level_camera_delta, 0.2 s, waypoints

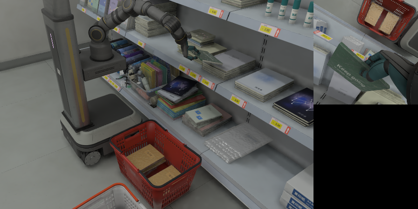R 214 619 1380, 90 34 26, -33 94 -10, 5, tips 14 33 103, 18 50 105, 4 51 105. Base. Camera 1378, 0 56 83, 100 0 0

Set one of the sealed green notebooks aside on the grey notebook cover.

R509504504501501498495t503518491i498488496m500495498 B500500500
